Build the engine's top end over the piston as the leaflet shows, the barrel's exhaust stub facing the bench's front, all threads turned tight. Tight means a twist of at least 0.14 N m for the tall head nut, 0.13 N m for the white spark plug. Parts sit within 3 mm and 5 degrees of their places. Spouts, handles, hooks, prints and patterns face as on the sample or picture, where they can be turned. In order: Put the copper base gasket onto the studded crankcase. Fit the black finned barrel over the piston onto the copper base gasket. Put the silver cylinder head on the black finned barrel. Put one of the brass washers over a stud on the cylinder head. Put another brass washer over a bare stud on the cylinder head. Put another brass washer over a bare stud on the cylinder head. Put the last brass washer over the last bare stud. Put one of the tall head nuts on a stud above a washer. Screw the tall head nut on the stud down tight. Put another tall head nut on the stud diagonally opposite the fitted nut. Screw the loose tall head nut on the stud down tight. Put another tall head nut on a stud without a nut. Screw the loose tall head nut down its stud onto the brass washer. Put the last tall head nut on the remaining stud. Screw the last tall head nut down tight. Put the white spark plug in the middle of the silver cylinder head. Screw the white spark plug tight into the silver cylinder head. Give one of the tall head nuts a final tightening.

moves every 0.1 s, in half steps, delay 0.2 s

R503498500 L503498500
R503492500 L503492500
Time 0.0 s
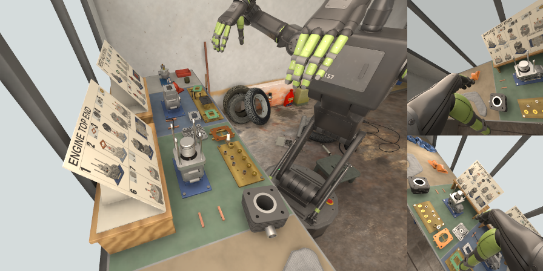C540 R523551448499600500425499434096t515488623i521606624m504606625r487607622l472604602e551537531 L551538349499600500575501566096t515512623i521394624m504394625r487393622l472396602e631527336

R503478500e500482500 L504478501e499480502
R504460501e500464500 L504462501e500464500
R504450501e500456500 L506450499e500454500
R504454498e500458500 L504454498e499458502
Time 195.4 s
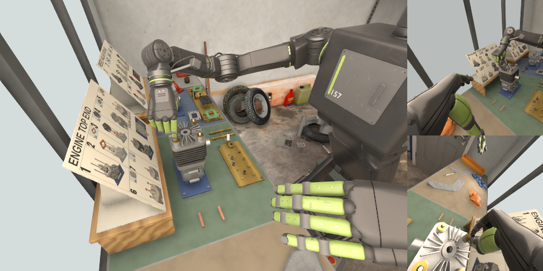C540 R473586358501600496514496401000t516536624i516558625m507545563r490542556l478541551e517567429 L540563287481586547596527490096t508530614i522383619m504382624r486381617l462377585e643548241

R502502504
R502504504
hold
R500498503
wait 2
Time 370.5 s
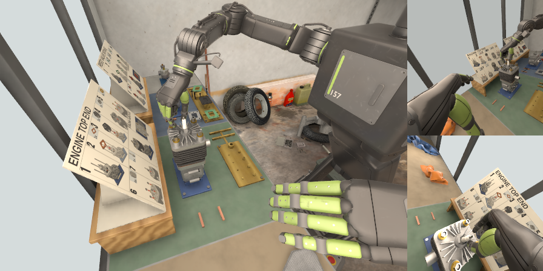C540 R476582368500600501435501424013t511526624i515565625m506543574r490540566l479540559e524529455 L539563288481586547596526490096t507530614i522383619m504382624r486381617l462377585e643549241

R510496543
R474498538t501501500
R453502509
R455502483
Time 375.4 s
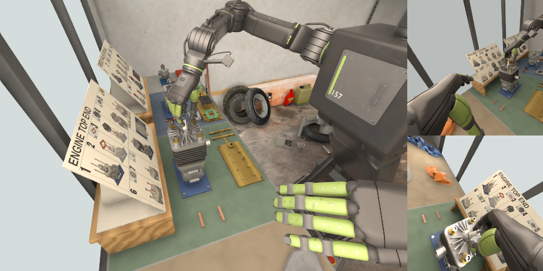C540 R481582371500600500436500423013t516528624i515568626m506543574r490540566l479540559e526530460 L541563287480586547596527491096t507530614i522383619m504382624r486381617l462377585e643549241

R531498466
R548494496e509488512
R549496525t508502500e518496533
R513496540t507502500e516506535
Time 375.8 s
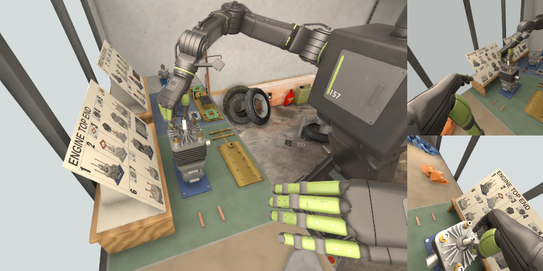C540 R477583367500600501435500424013t508527624i515565625m506543574r490540566l479540559e524530455 L539563288481586547596526490096t507530614i522383619m504382624r486381617l462377585e643549241

R474498538t501501500e507510518
R453502509e491504486
R449502484t499500500e482498464
R489502464
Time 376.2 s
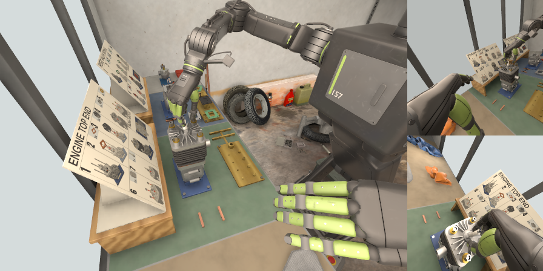C540 R480582371500600500436500423012t516529624i516567626m506543574r490540566l479540559e526530459 L541563287480586547596527491096t507530614i522383619m504382624r486381617l462377585e643548241

R530498467
R550494497
R549494525t508501501
R516494539t509500501
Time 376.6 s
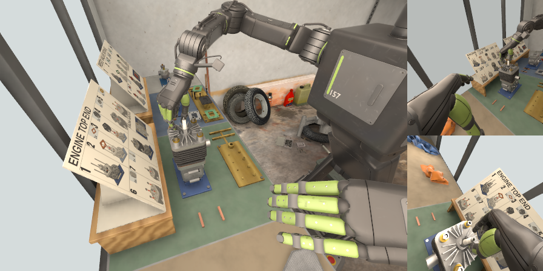C540 R477583367500600501435501424012t508528624i515565625m506543574r490540566l479540559e524529455 L539563288481586547596526490096t507530614i522383619m504382624r486381617l462377585e643549241

R475498536t502500500
R454502508
R449502484t499500500e482496464
R488502466t499500500e485488464
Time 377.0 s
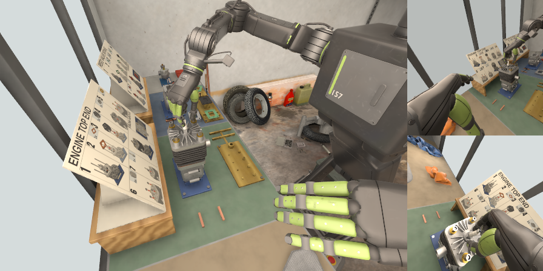C540 R482582371500600500436500423012t516528625i517568626m506543574r490540566l479540559e526530460 L541563287480586547596527491096t507530614i522383619m504382624r486381617l462377585e643549241

R530498467
R551496496
R549496525t508502500
R516496539t508501500
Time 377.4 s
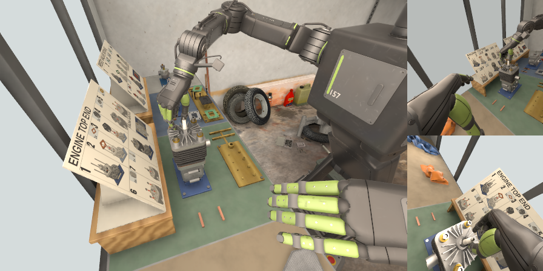C540 R477583367500600501435501424012t508527624i515565625m506543574r490540566l479540559e524529455 L539563288481586547596526490096t507530614i522383619m504382624r486381617l462377585e643548241

R475498536t502500500
R453502509t499500500
R449502484
R488500466t499500500e485488464
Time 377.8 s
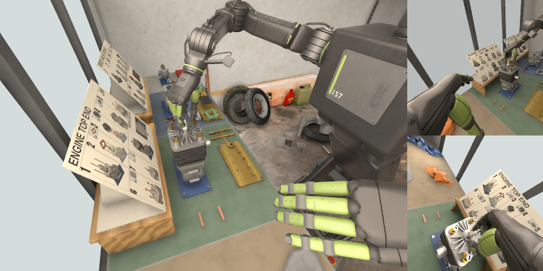C540 R480583371500600500436500423012t516529624i516567626m506543574r490540566l479540559e526530459 L541563287480586547596527491096t507530614i522383619m504382624r486381617l462377585e643548241

R530498467
R551494496
R549496525t508501501
R516496539t509500501
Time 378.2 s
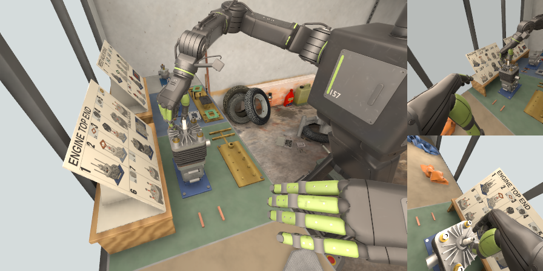C540 R477583367500600501435501424012t508528624i515565625m506543574r490540566l479540559e524529455 L539563288481586547596526490096t507530614i522383619m504382624r486381617l462377585e643548241

R475498536t502500500
R454502508
R449502484t499500500
R488500466e485490464
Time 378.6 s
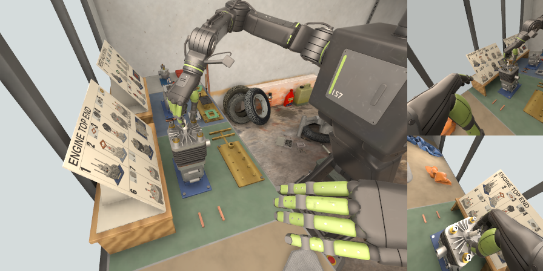C540 R482583371500600500436500423012t516528625i517568626m506543574r490540566l479540559e526530460 L541563287480586547596527491096t507530614i522383619m504382624r486381617l462377585e643548241

R530498467e496482479
R551494496
R549496525t508502500
R516496539t509501500
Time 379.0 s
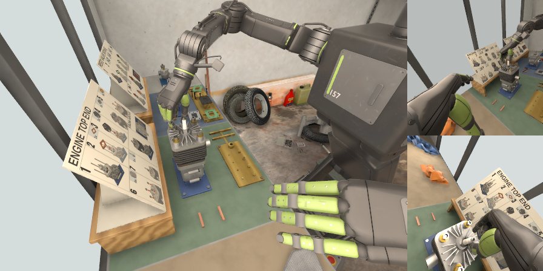C540 R477583367500600501435501424012t508527624i515565625m506543574r490540566l479540559e524528455 L539563288481586547596526490096t507530614i522383619m504382624r486381617l462377585e643548241

R475498536t502500500
R453500509
R449500484t499500500
R491502466t499500500
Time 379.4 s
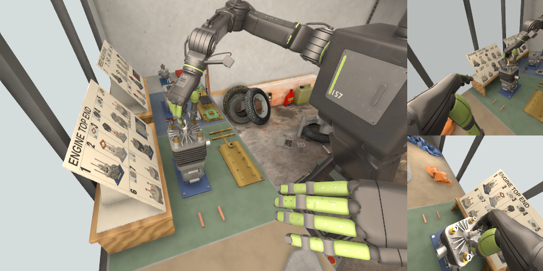C540 R482583371500600500436500423012t516529624i517568626m506543574r490540566l479540559e527530460 L541563287480586547596527491096t507530614i522383619m504382624r486381617l462377585e643548241

R530500467e494486481
R548496496e509488512
R549496525t508501501e518496533
R516496539t508501501
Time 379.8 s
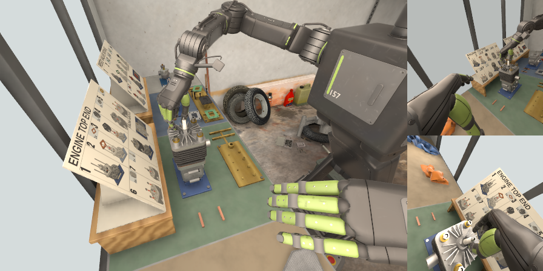C540 R477583367500600501435500424012t508527624i515565625m506543574r490540566l479540559e524529455 L539563288481586547596526490096t507530614i522383619m504382624r486381617l462377585e643548241

R475498536t502500500
R454502508t499500500
R451502485
R490502467
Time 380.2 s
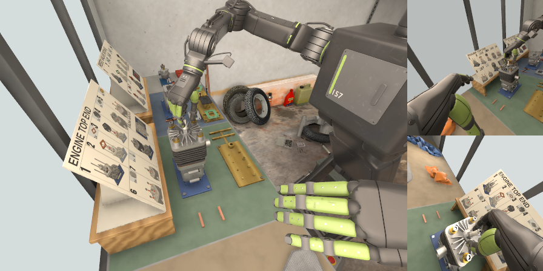C540 R482583371500600500436500423012t516528625i517567626m506543574r490540566l479540559e527529460 L541563287480586547596527491096t507530614i522383619m504382624r486381617l462377585e643548241

R528498469
R548494496
R549496525t508501500e519494532
R516496539
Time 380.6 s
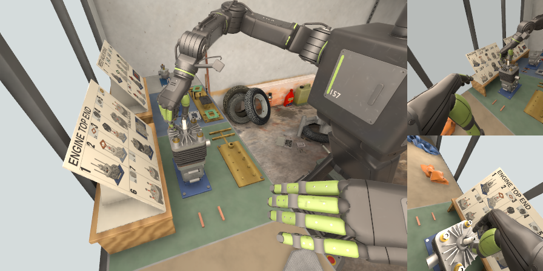C540 R477584367500600501435500424012t508527624i515565625m506543574r490540566l479540559e524529455 L539563288481586547596526490096t507530614i522383619m504382624r486381617l462377585e643548241

R475498536t502500500
R453500509t499500500
R449500484t499500500i499496499
R489502464
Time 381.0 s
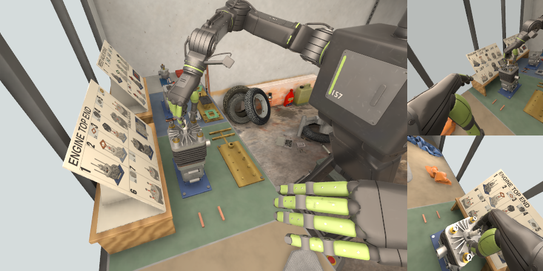C540 R482583371500600500436500423012t516528624i516568626m506543574r490540566l479540559e527529460 L541563287480586547596527491096t507530614i522383619m504382624r486381617l462377585e643549241

R530498467i499500500
R550494497i499501500e509486512
R549496525t508501500
R516496539t508501500
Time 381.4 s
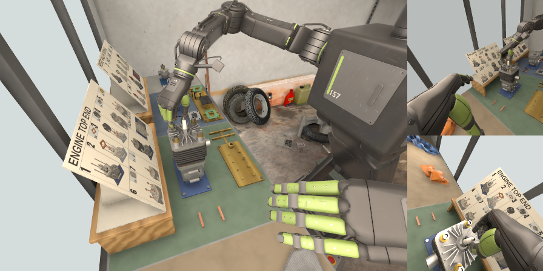C540 R477584367500600501435501424012t508527624i515565625m506543574r490540566l479540559e524529455 L539563288481586547596526490096t507530614i522383619m504382624r486381617l462377585e643549241

R475500536t502500500
R453502509t499500500
R447502487i499497499
R472500481i500498500
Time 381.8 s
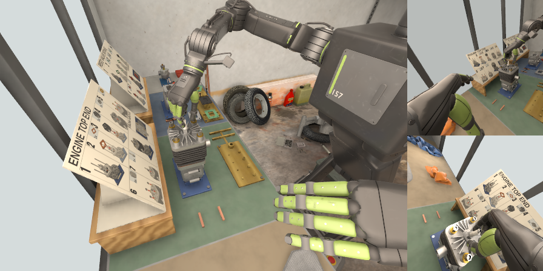C540 R482583371500600500436500423012t516529624i516568626m506543574r490540566l479540559e527529460 L541563287480586547596527491096t507530614i522383619m504382624r486381617l462377585e643548241

hold
R506496499
hold
hold
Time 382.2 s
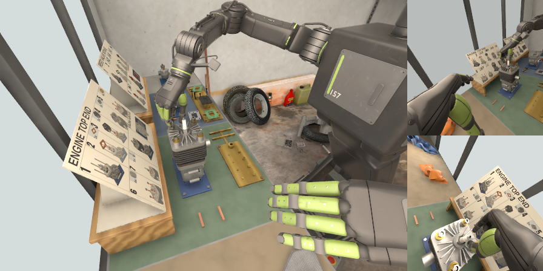C540 R474584369501600500436501424011t515528624i515565625m506543574r490540566l479540559e524530456 L539563287481586547596526490096t507530614i522383619m504382624r486381617l462377585e643548241

hold
R518500486
R538498476
R548498499e508488509
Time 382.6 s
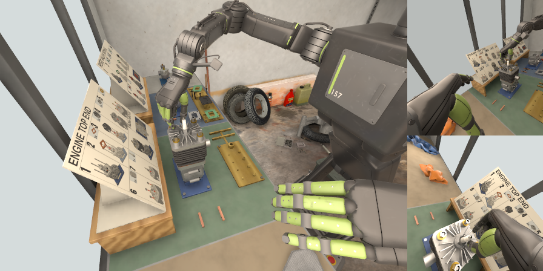C540 R475583369500600500435500424011t515528624i515565625m506543574r490540566l479540559e524529455 L540563287481586547596527491096t507530614i522383619m504382624r486381617l462377585e643548241

R546498525t510500501e519492532
R520496537t513498502
R478494536t503500501
R456500509t499500500
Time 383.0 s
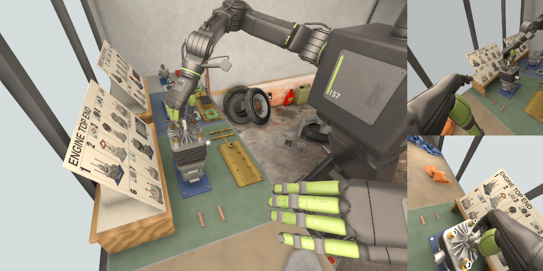C540 R482584369500600500436500423010t513529624i515565625m506543574r490540566l479540559e526528458 L540563288481586547596526490096t507530614i522383619m504382624r486381617l462377585e643548241

R452500484i499495499
R490502463i500498500
R528498466
R548494496i500501500
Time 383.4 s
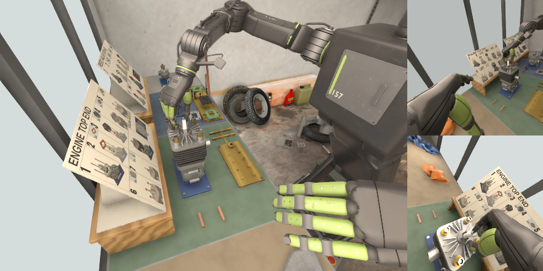C540 R476584370500600500436500423011t516528625i515565626m506543574r490540566l479540559e525529457 L540563287481586547596527491096t507530614i522383619m504382624r486381617l462377585e643549241

R549496525t508502500e519494534
R516496539t508502500
R475498536t502501500
R453500509t499500500i499497499
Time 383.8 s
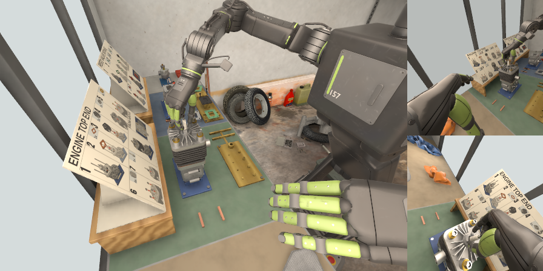C540 R482584369500600500436500423011t514528624i515565626m506543574r490540566l479540559e526528458 L540563288481586547596527490096t507530614i522383619m504382624r486381617l462377585e643548241

R451502485i499497499
R491502466i499498499
R530498467
R548494496e508486509
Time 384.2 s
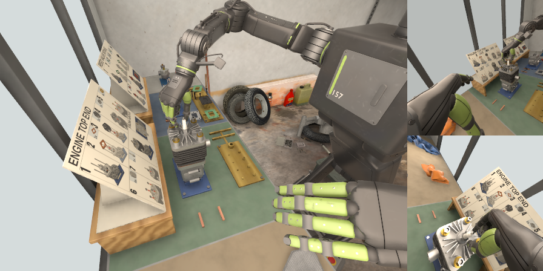C540 R476584370500600500436500423011t515529624i515565625m506543574r490540566l479540559e525529457 L540563287481586547596527491096t507530614i522383619m504382624r486381617l462377585e643549240

R549494525t508501501i500501501
R516494539t509501501
R475498536t502500500
R453502509i500497499
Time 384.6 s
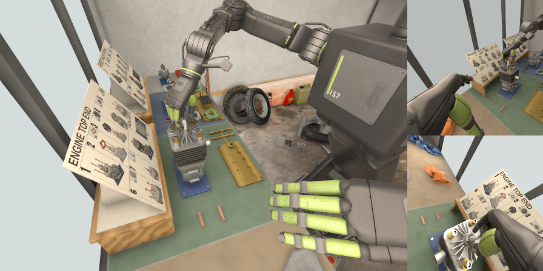C540 R483583370500600500436500423012t515528625i515566626m506543574r490540566l479540559e527528460 L540563287481586547596527490096t507530614i522383619m504382624r486381617l462377585e643548241

R449502484t499500500i499497499
R489502464t499500500i499498499
R528500466
R542494487
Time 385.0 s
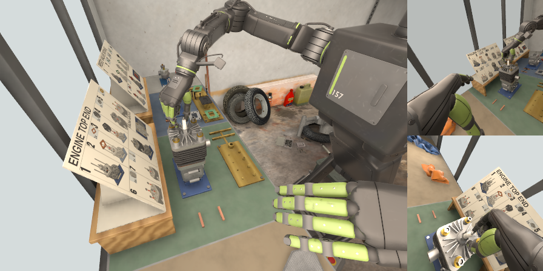C540 R476584370500600500436500423011t516528624i516565625m506543574r490540566l479540559e525529457 L540563287481586547596527491096t507530614i522383619m504382624r486381617l462377585e643549240

R535496506t508502500e509492514
R516496515t512501501
R491496518t504501500i500501500
Rt500501500
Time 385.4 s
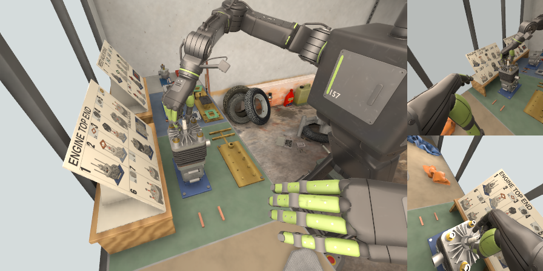C540 R480584367500600500436500423011t512528624i515565625m506543574r490540566l479540559e525528456 L540563288481586547596527490096t507530614i522383619m504382624r486381617l462377585e643548241

R492500507t499500500
hold
hold
hold
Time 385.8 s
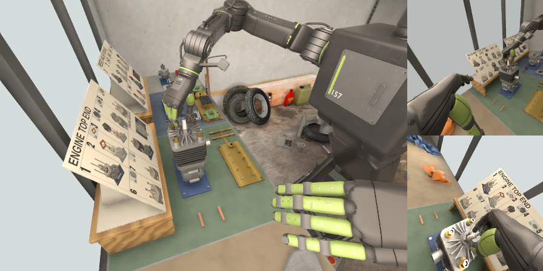C540 R479584369500600500436500423010t516529624i515565625m506543574r490540566l479540559e525528457 L540563287481586547596527491096t507530614i522383619m504382624r486381617l462377585e643548241

hold
hold
hold
Rt500495500i500504500
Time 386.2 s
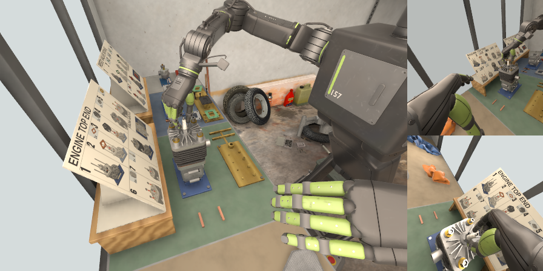C540 R479584369500600500436500424010t516529624i515565625m506543574r490540566l479540559e525528458 L540563287481586547596527490096t507530614i522383619m504382624r486381617l462377585e643548241

hold
hold
R503498502
R503498502497500498500
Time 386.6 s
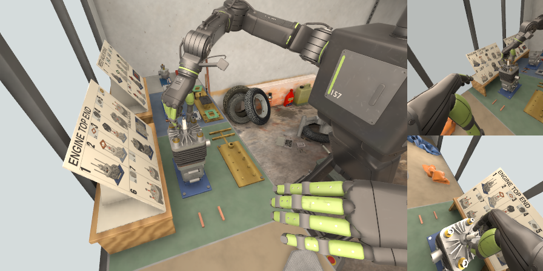C540 R479584369500600500436500424016t516525624i515569625m506543574r490540566l479540559e525528458 L540563287481586547596527490096t507530614i522383619m504382624r486381617l462377585e643548241

R500498503492502491500
R499500504486504485500
R498502506483504480500
R498502506482504481500
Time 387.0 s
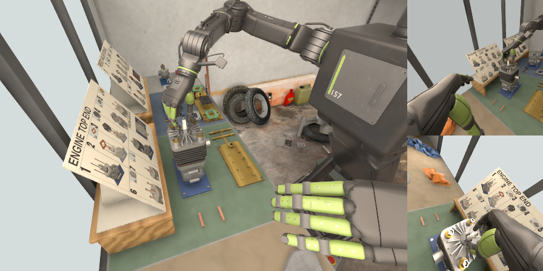C540 R479584369504600496435500424017t515524624i515569625m506543574r490540566l479540559e525529458 L540563287481586547596527490096t507530614i522383619m504382624r486381617l462377585e643548241

R501504506483504482500
R502506504488502486500
R502514504
R502518501498500499500
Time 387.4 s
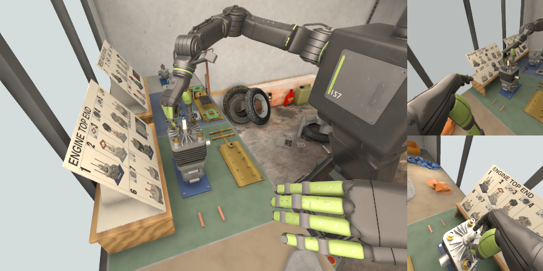C540 R479585370518597484433500426017t516524624i515569625m506543574r490540566l479540559e526534461 L540563287481586547596527490096t507530614i522383619m504382624r486381617l462377585e643548241

R502518501
R502512501
hold
hold
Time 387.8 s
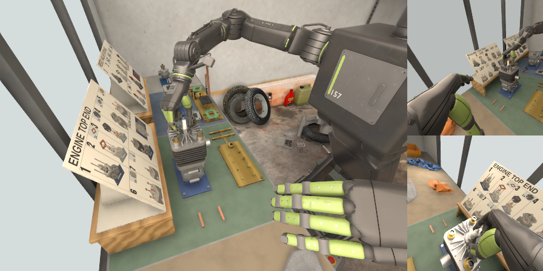C540 R479589370520596482433500426017t516524624i515569625m506543574r490540566l479540559e525537461 L540563287481586547596527490096t507530614i522383619m504382624r486381617l462377585e643548241

hold
hold
hold
R504496501
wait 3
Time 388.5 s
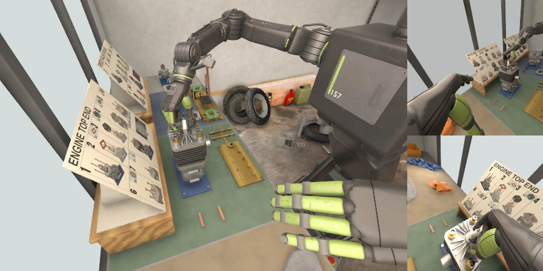C540 R479589370520596482433500426017t516524624i515569625m506543574r490540566l479540559e525537461 L540563287481586547596527491096t507530614i522383619m504382624r486381617l462377585e643548241

R502500501
R502502501
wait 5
R503500502
hold
hold
hold
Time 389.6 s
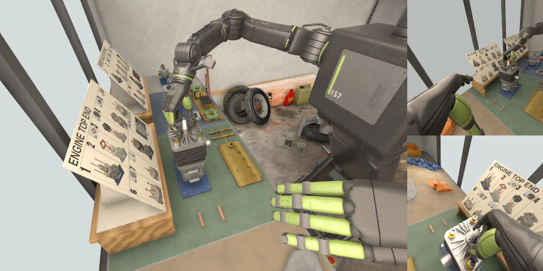C540 R479589370519596482433500426017t516524624i516570625m506543574r490540566l479540559e525537461 L540563287481586547596527490096t507530614i522383619m504382624r486381617l462377585e643548241

R502500501t499506500i499497500
hold
Rt500506500i500497500
Rt500504500i500496500
Rt500504500
Rt500504500i500496500
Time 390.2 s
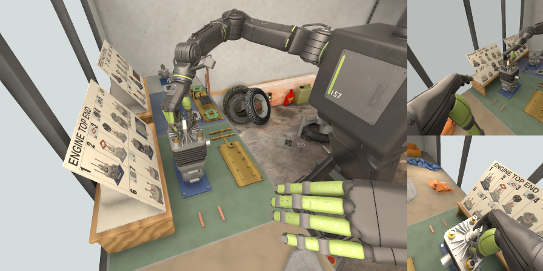C540 R479589370519596482433500426010t515530624i515567625m507543574r490540566l479540559e525537461 L540563287481586547596527490096t507530614i522383619m504382624r486381617l462377585e643548241

Rt500501500i500499500
Rt501512496i502489497m500500499r500500499l500500499
Rt503524491i504477492m500500497r500500497l500500497
Rt503530486i505471487
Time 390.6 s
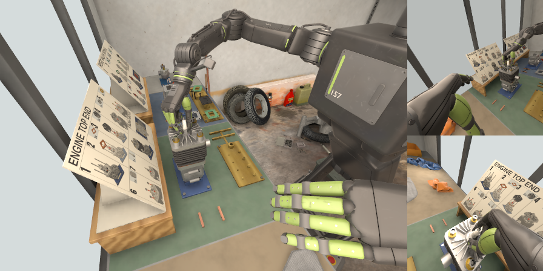C540 R479590370520596483433500426005t515533624i515564625m506543574r490540566l479540559e525537461 L540563287481586547596527490096t507530614i522383619m504382624r486381617l462377585e643548241

R502496501500504500500m500500497r500500497l501500498
R503496502500514500500m500500497r500500497l501501498e503484500
R503496502499522502500t503529487m500500497l500500498
R503496502499526502500m500500497r500500497l500500498
R502496501500530500500
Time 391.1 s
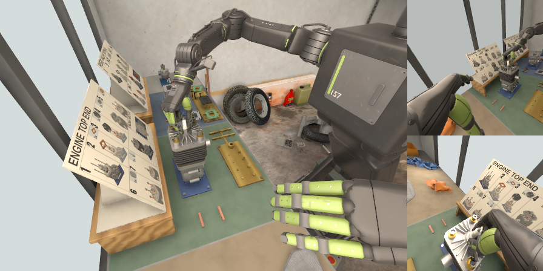C540 R479590370519596482429500429004t516534624i516563625m506544570r491540562l479540556e526536462 L540563287481586547596527490096t508530614i522383619m504382624r486381617l462377585e643548241

R500498503500532500500m500500497r499500497l500501498
R500498503500532500500
R502498504500532500500t508529487m500500497r500501498l500501498
R501498506500532500500
